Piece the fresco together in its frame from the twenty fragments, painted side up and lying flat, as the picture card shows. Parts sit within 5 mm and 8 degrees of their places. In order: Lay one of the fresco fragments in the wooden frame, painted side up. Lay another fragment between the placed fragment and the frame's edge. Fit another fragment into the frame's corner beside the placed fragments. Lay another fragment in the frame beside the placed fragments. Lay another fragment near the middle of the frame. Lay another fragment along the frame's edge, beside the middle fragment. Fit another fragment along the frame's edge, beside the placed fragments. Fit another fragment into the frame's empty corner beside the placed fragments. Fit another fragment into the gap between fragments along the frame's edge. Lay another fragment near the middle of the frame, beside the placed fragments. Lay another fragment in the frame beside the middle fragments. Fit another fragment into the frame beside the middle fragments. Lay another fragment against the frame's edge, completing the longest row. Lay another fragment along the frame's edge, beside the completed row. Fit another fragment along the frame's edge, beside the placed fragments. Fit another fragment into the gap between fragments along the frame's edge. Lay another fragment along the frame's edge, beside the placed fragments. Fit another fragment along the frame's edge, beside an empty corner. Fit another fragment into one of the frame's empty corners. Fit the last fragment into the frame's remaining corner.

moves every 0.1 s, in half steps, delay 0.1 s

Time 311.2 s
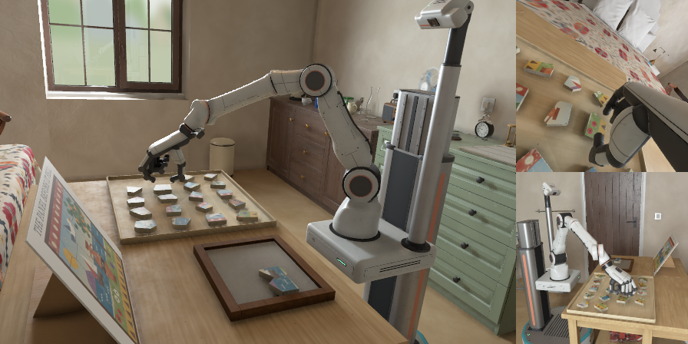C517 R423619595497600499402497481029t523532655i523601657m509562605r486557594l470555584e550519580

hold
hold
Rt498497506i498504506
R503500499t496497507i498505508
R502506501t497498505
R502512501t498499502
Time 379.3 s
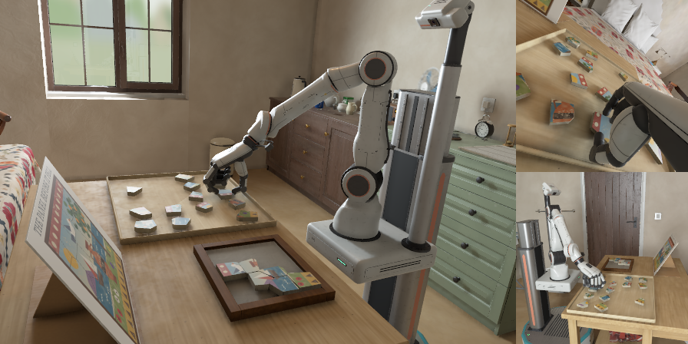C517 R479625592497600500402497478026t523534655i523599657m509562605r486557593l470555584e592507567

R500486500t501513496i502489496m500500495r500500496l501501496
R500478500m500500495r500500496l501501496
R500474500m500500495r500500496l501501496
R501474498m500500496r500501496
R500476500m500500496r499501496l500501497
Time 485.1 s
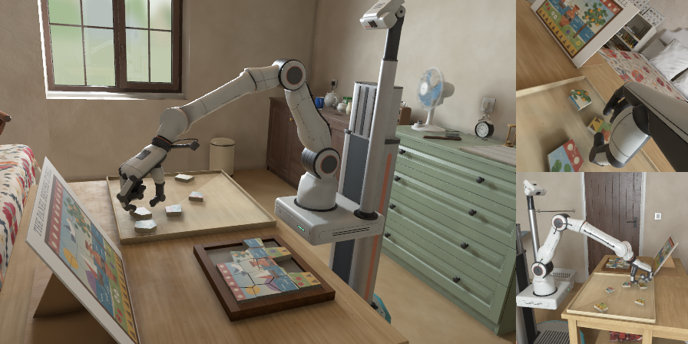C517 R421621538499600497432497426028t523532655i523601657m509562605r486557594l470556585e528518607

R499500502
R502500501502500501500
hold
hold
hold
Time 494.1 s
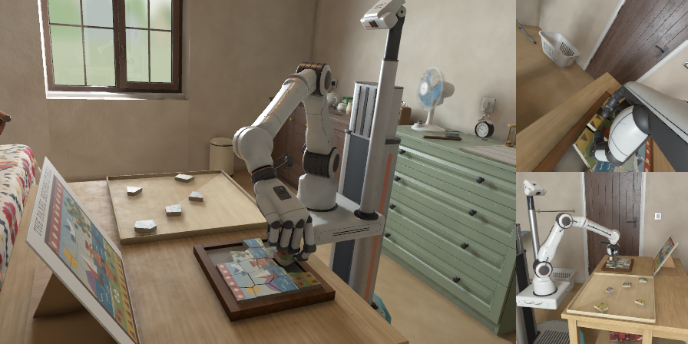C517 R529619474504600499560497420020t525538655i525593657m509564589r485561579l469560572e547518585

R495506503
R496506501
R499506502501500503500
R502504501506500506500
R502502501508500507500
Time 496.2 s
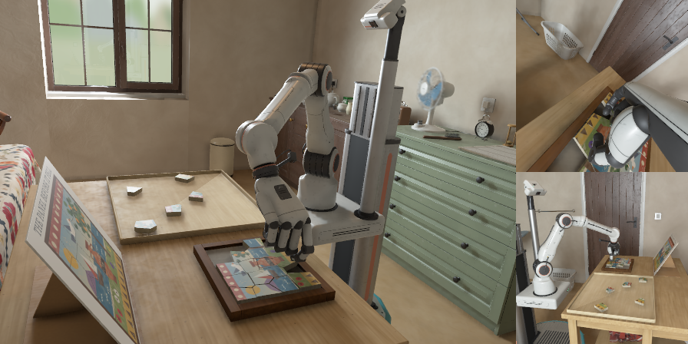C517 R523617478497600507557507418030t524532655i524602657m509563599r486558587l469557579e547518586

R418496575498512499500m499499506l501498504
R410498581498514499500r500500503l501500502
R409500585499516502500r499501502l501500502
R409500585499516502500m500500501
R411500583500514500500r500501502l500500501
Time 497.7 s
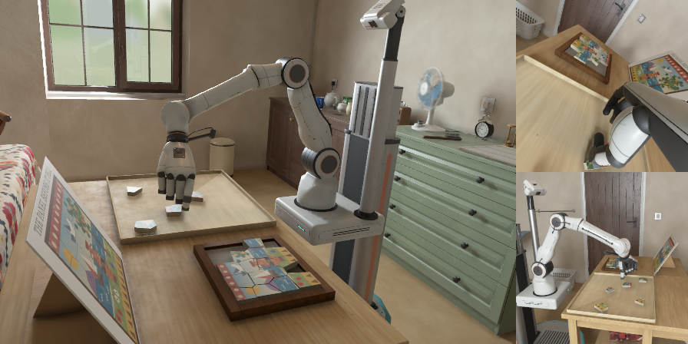C517 R450617541499600500520500402029t523532655i524602657m508562605r486557594l470556585e531516609

R409498583500516500500
R407498584499514502500
R407498582499514502500
R407500582500516500500
R409502583500516500500
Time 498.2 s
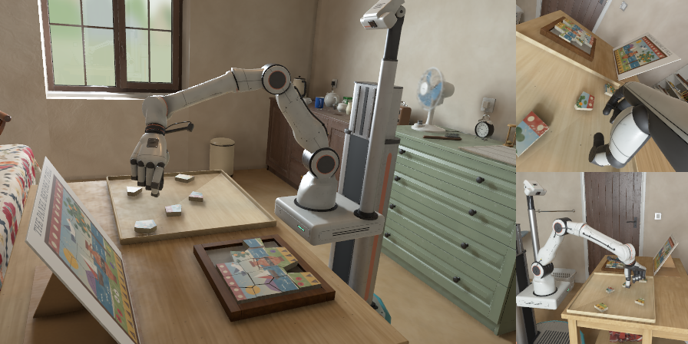C517 R422617566500600498504498400029t523532655i524602657m508562605r486557594l470556585e514525616

R412508579499514502500
R419514571499514502500
R436516558499510502500
R456514541499508502500
R474508523
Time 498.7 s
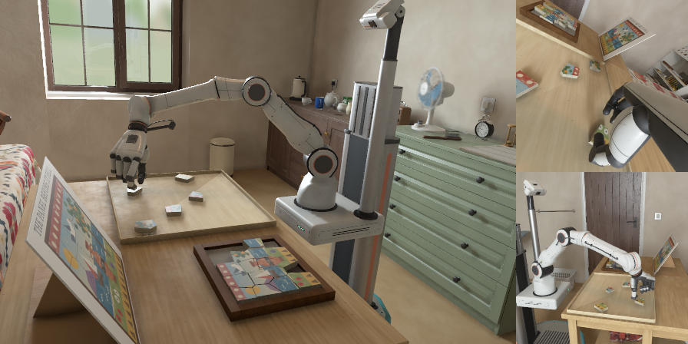C517 R403620582500600496494496400029t523532655i524602657m508562606r486557594l470556585e502535622

R489504509
R497500501
hold
hold
hold
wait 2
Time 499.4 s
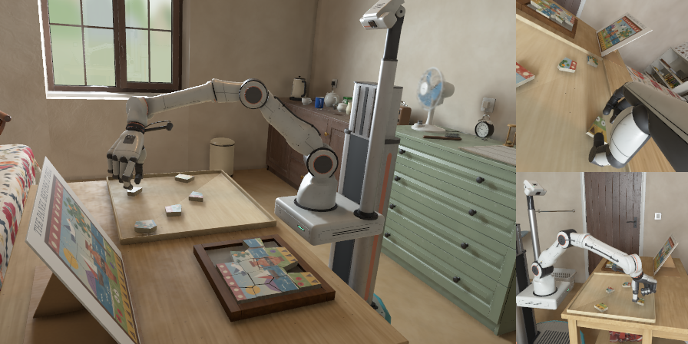C517 R401621584499600497493497400029t523532655i524602657m508562606r486557594l470556585e500537623

hold
hold
hold
R503498499
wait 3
R502502501500502500500
R502506501
R501510503500502500500
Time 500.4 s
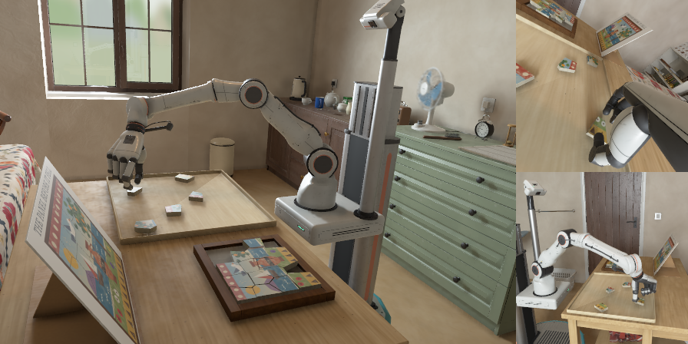C517 R401622584500600497492497400029t523532655i524602657m508562606r486557594l470556585e500537623

R501512503
R502512501
R503508499
R502504501500500500500
hold
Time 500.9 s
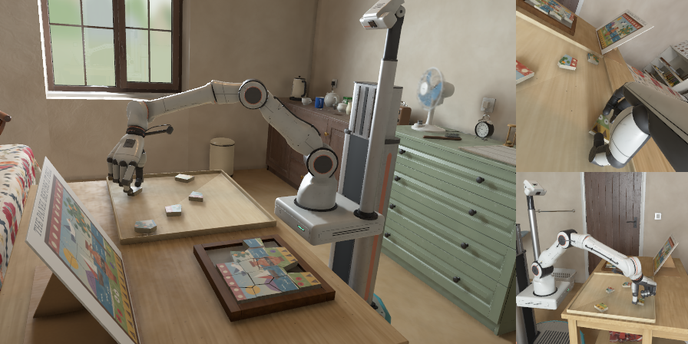C517 R401625584500600497491497400029t523532655i524602657m508562606r486557594l470556585e500538623

hold
hold
Rt501508500i500495500
R503500499
hold
Rt500503499i500497499m500500499
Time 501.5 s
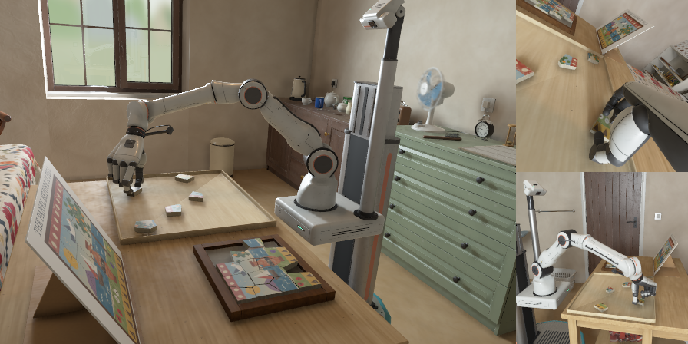C517 R401625584500600497491497400025t524535656i523600657m508562605r486557594l470556585e500538623

R501498498t500504498i501495498m500500497r500500497l501500497
R500494500m500500495r500500496l501500496
R502486501r500500496
R502478501t501505498m500500496r500501497l500501497
R502472501t501506498i501494498m501500496r500501497l500501497
R502472501
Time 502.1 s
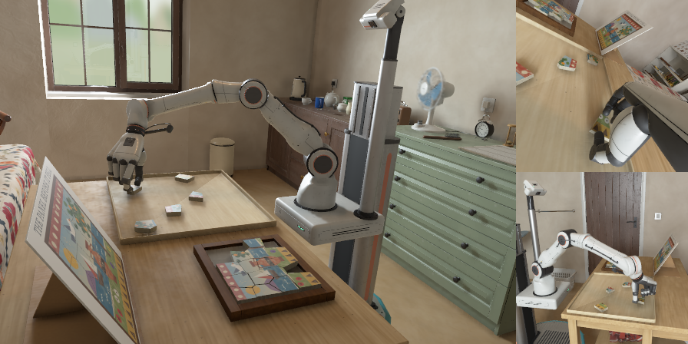C517 R401623584500600497491497400025t524535655i524600657m509562600r486557589l470556581e500537623

R502476501t500507498i501493497m500500497r500501497l500501497
R502484501
R503492499t500509498i501491497m500500497r499501497l500501498
hold
Rt500510497i501490497m500501497r499501497l500501498
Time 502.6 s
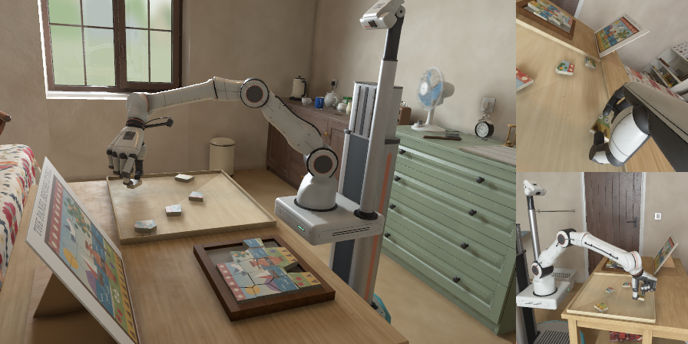C517 R401618584500600497491497400025t524535655i524599657m509562595r486558585l469558577e501536623

hold
Rt501511496i502489496m500501497r500501497l501501498
R508492494500502500500
R522486484500506500500t501512496m500500498r500502498l500500498
R546480460500510500500
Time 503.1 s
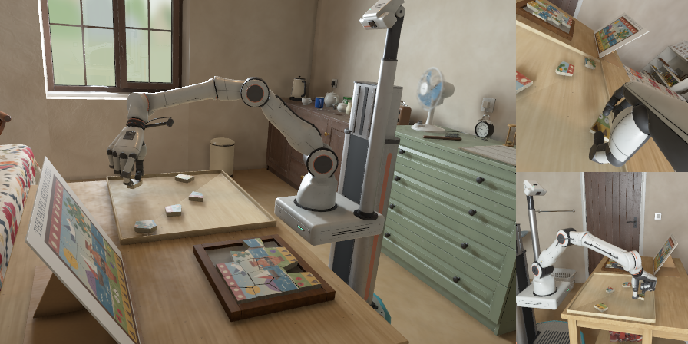C517 R402617583500600497490497401025t524535655i524599657m509564591r486560581l469559574e501536623

R572480437500516500500
R590486419500520500500
R598492413500522500500t500512496m500501499r500500499
R599496411500522500500
R598496413500522500500
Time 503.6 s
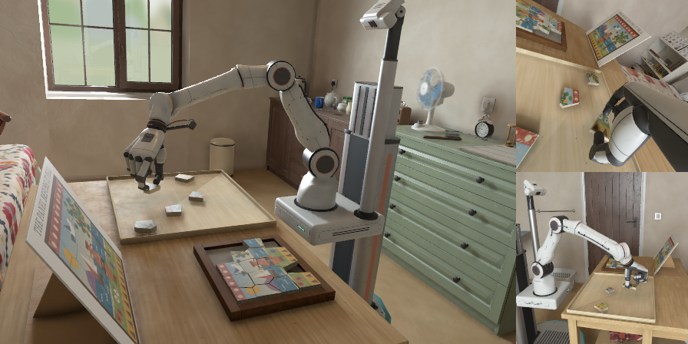C517 R426614561500600497471497404026t524535655i524600657m509564589r486561580l468559573e527517617

R598498413500522500500
R598498413497522501500
R598498413497522501500
R596496415498522499500
R590496419498520499500
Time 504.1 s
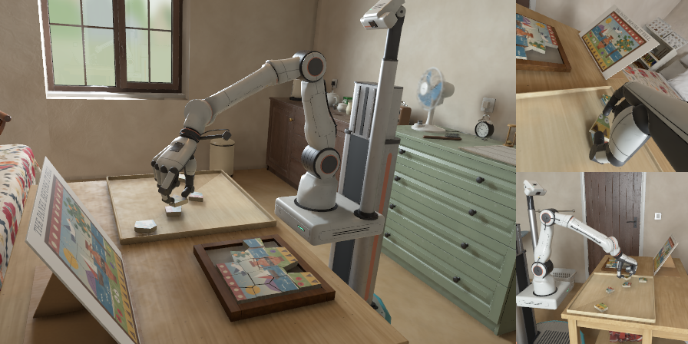C517 R450614540499600497452497412026t524535655i524600657m509564589r486561580l468559572e546510615

R584496426498518499500
R578498432498518499500
R569498440498516499500
R562496444498514499500
R559496445498514499500
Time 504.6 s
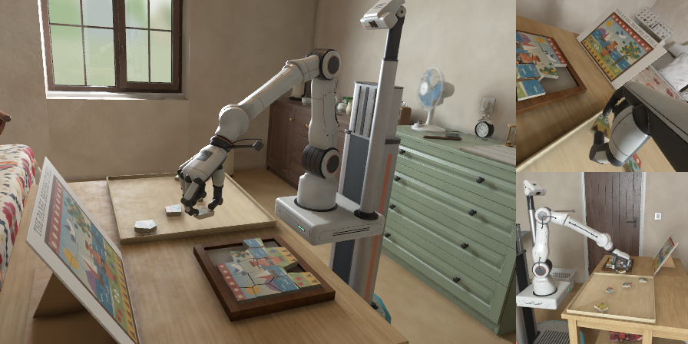C517 R471614521499600497438497422026t524535655i524600657m509564589r486561580l468559572e558507616

R560498448498514499500
R560498448498514499500
R560498448498514499500
R564498442499516497500
R568498437499516497500
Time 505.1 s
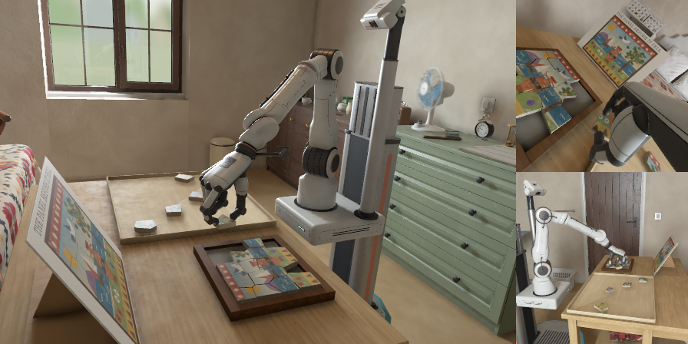C517 R488614506499600497428497431026t524535655i524600657m509564589r486561580l468559572e561507615

R574496431498518499500
R585498424498520499500
R593498416498522499500
R597498411501522498500
R594500414501522498500
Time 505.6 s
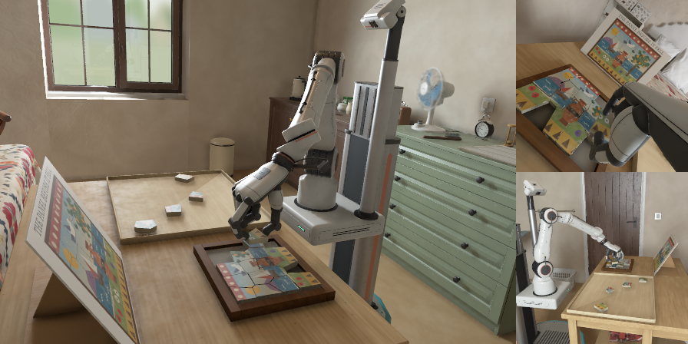C517 R511614485498600496416496446026t524535655i524600657m509564589r486561580l468559572e561509605

R588506421499520497500
R576510430498518499500
R561510446498514499500
R540508464499508497500
R520504483
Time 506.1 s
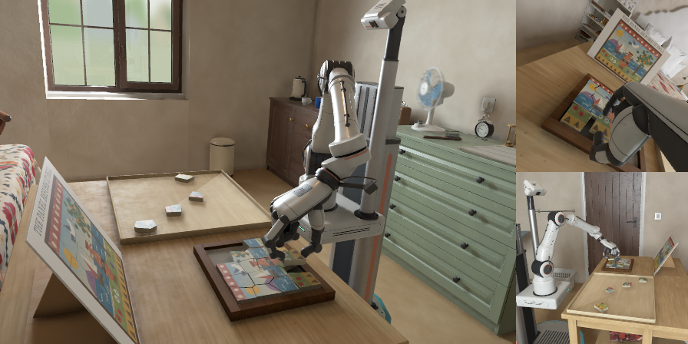C517 R532616466498600496408497462026t524535655i524600657m509564589r486561580l468559572e565516585

R508500494
R503498499498500499500
hold
hold
R499498502500500500500
hold
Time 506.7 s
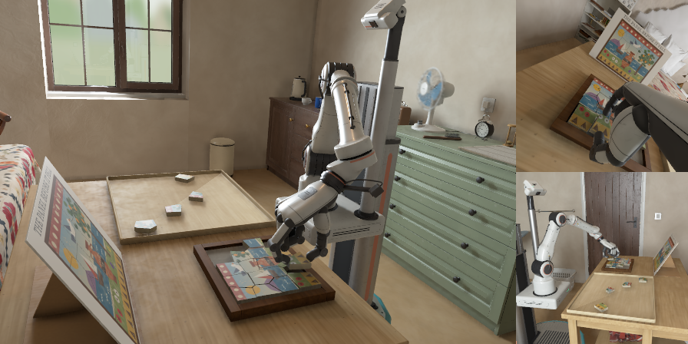C517 R534617464498600496407497463026t524535655i524600657m509564589r486561580l468559572e566517582

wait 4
R499498504
R498498506
hold
hold
hold
R499500502498502499500
R501502504495502496500
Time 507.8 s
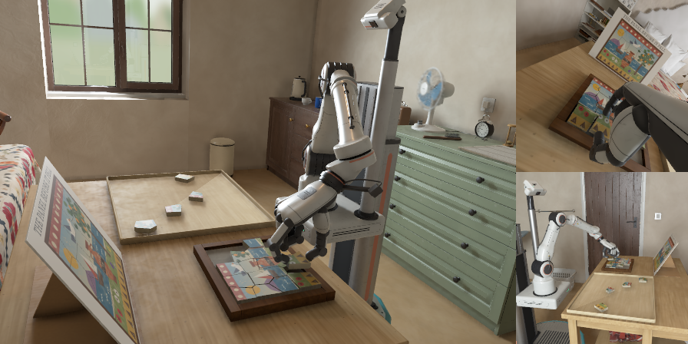C517 R534617465499600496407497462026t524535655i524600657m509564589r486561580l468559572e566517582

R501504504495500496500
R499506504496500499500
R499510504
R499510502
R498506499
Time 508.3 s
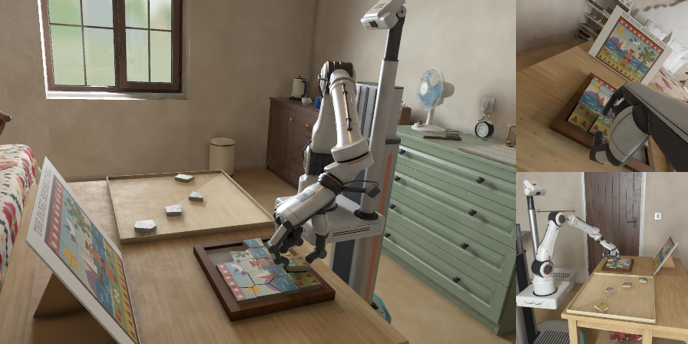C517 R534619465500600493407498463026t524535655i524600657m509564589r486561580l468559572e566517583

R496504499
R496506501
R499508502497500501500
R501506503496500505500
R504502501496500507500
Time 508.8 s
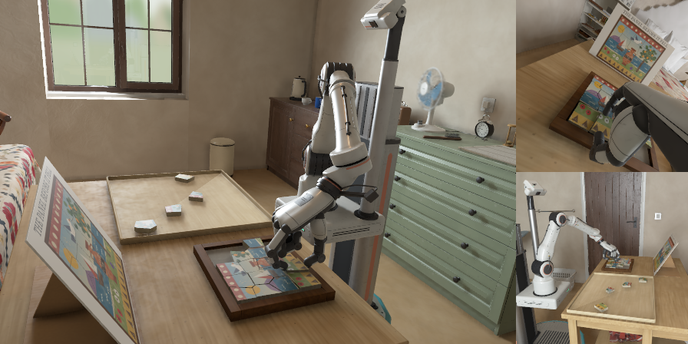C517 R533622465500600493407497463026t524535655i524600657m509564589r486561580l468559572e565517582

R506500500498500508500
R504500499498500508500
R503500499498500506500
hold
hold
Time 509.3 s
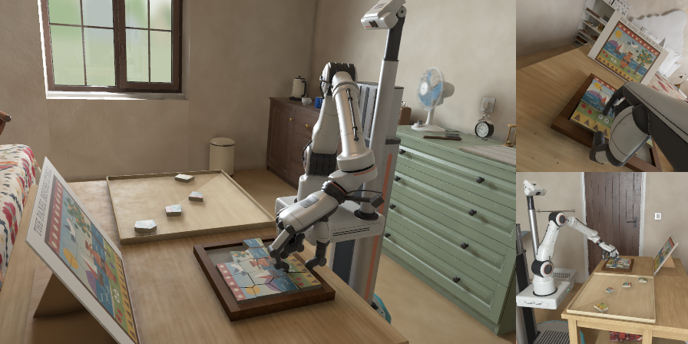C517 R534623464494599490407490464026t523535655i524600657m509564589r486561580l468559572e567517582

hold
Rt501506498i501494498
Rt500499500i500499500
R501496503i500501500
R501494503t500498500i500502500
R499488502t500497500i500503501
R497482503i500502500m500499505r500498503l500499502
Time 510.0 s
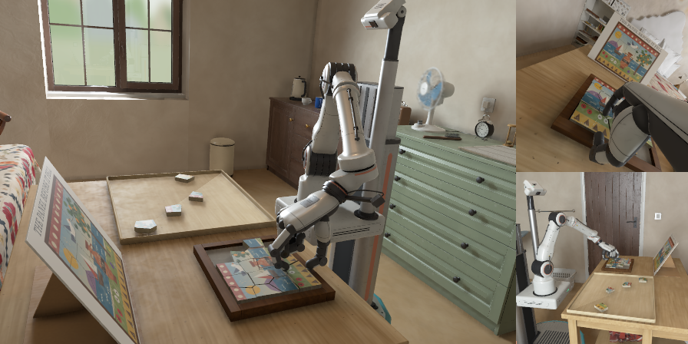C517 R534622464493599490407490464028t523534655i524601657m509564589r486561580l468559572e567517582

R489476507500496500500m500499508r500499505l501497508
R479474512500492500500i500500499m500499508r500496507l501499506
R449482528502480501500m500500508r500498508l501499503
R420492542504468501500m500499507r500500505l501500502
R397498554504462501500i499499500m500499506r500501505l500500502
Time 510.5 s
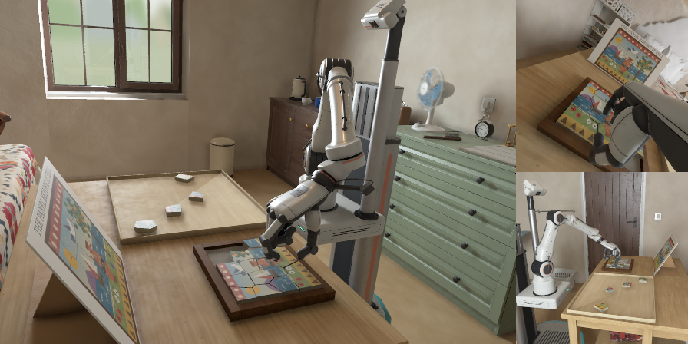C517 R523617469494599491414490450029t524532655i524602657m509563601r486557589l469556579e563513591

R392498556504460501500m500499504r500500503l501500502
R407498551502466501500r500500503l500500502
R427498540502474501500r500499502l501500502
R437498535501476503500l500500502
R442498532501478503500l501500502
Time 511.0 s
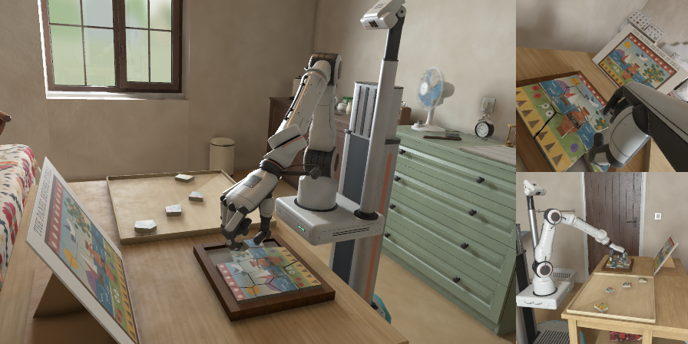C517 R501617480496600493432492427029t524532655i523601657m509562605r486557593l469556582e558511599

R447498529502482501500
R452498527500484500500l501499501
R452496525500482500500
R452498527502482501500l500499501
R452498527502482501500
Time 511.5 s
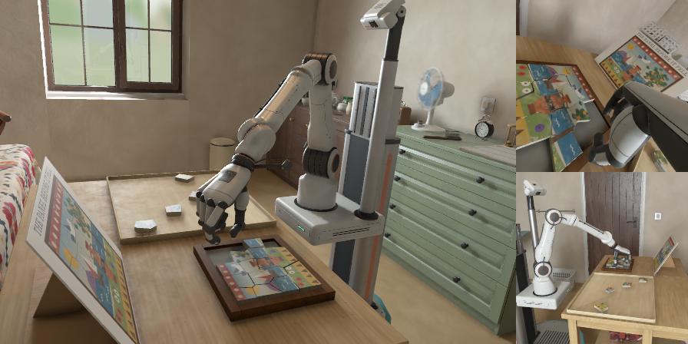C517 R487617487497600493446492416029t524532655i523601657m509562605r486557594l470556584e553511602

R452498527500482500500
R449498528500480500500
R447498528502480501500
R445496529502480501500
R430498537502474501500
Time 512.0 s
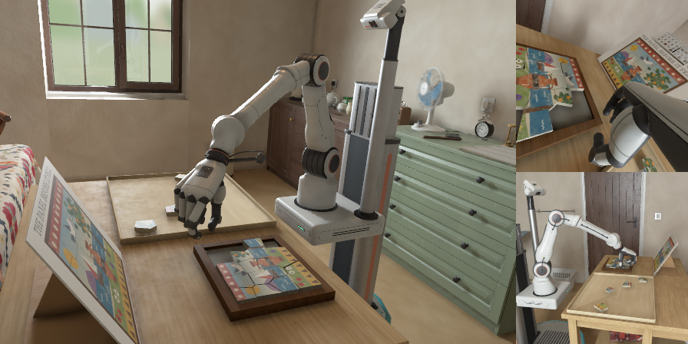C517 R473617494498600494462494408029t524532655i523601657m509562605r486557594l470555585e547512601

R412498546502468501500
R400498551503462499500
R392500556503458499500
R390506558503458499500
R395512555503462499500
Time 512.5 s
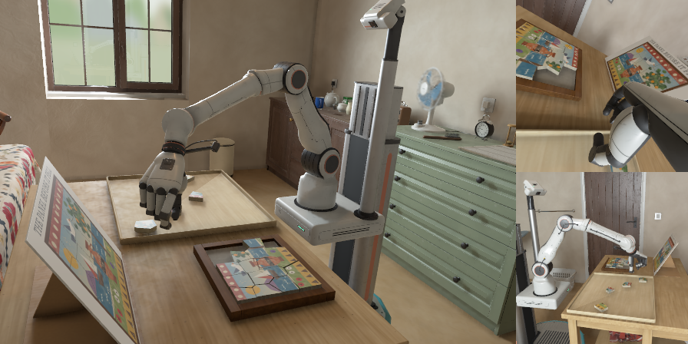C517 R444617507499600496500496400029t524532655i523601657m509562605r486557594l470555585e523523597

R410514547503468499500
R432514535503476499500
R457510524502484501500
R479506512500492500500
hold
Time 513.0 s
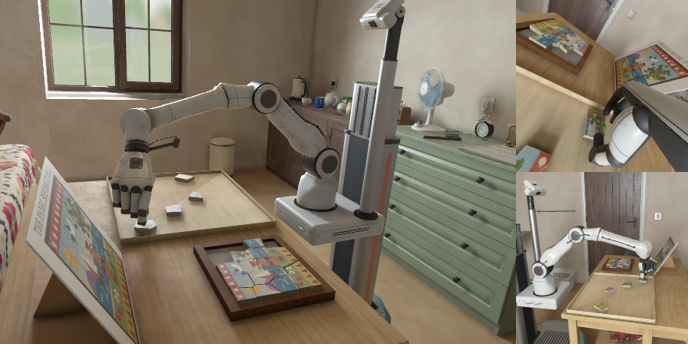C517 R428621516501600496521496402029t524532655i523601657m509562605r486557594l470555585e507537595

R499500502
R501498503502500501500
hold
hold
hold
hold
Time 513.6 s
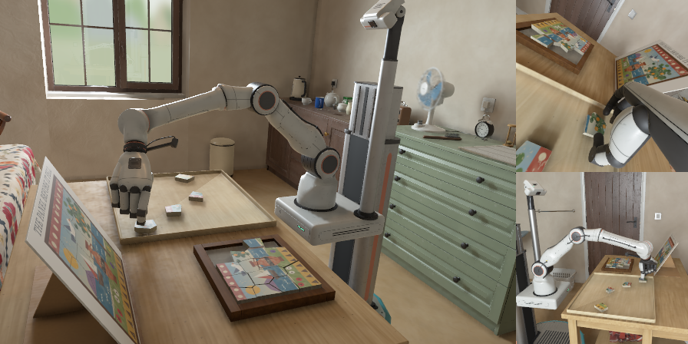C517 R427621516501600497521497402029t524532655i523601657m509562605r486557594l470555585e506538595

R500502500t500499501i500501501
R500506500
R501510503499502502500
R501514503
R501512503
R502510501
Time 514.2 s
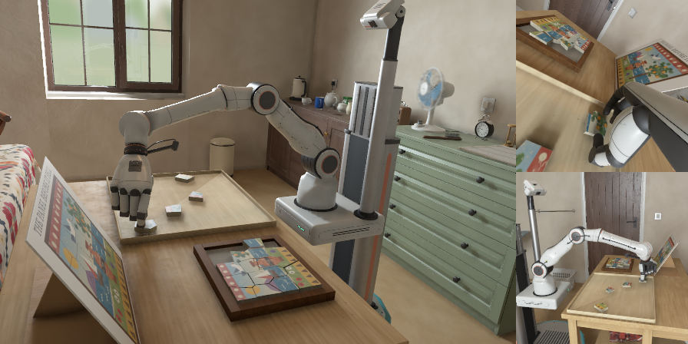C517 R427623516500600497520497402030t523531656i523602658m509562605r486557594l470555585e506538595

R502504501
hold
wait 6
Rt500505499i500495499
R501500503
hold
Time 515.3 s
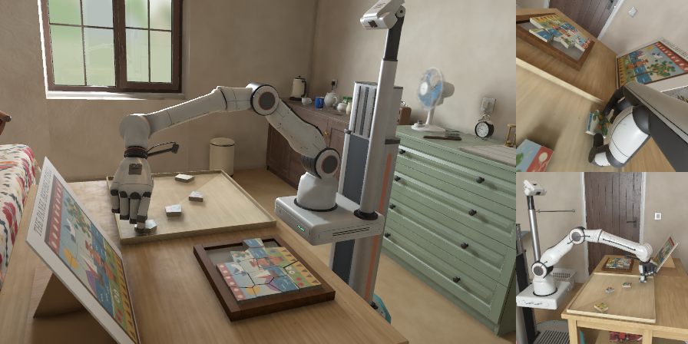C517 R427625516500600497520497402029t523531656i523601658m509562605r486557594l470555585e506538595

Rt499500500i501497499
Rt500502500i501495498m500500497r500501497l501501498
R502498501m500500496r500501496l501501497
R502496501t501503499m500500496r500500496l501500496
R501492503m500500496r500501497l500500497
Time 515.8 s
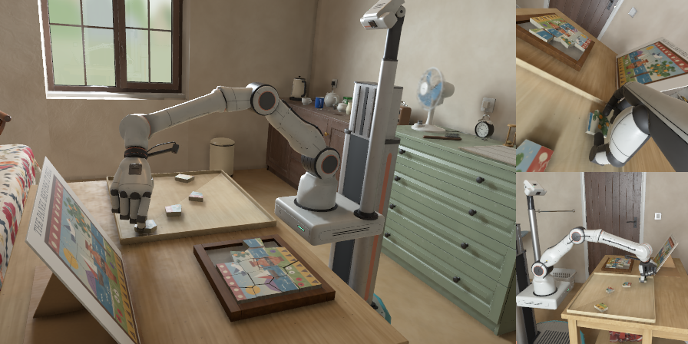C517 R427625516500600497520497402026t523533656i524598656m509562602r486557591l470556582e506538595

R501484503r500501497
R501478503t501506498i501494499m500500498l500501498
R502472501m500500498r500501498
R502472501t500507497i501493498m500500497r499501498l500501498
R502476501
